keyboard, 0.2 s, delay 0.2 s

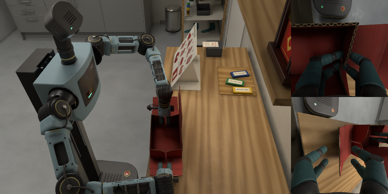R 10 956 566, 4 78 62, 5 -62 78, 57, tips 19 -37 131, 19 37 131, -19 37 131, -19 -38 131. L 30 1001 917, 1 100 0, 9 0 100, 0, tips 18 17 133, 19 3 120, -19 -3 127, -19 11 130. Base. Camera 1033, -5 66 75, 100 8 0

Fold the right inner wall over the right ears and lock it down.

R> w1
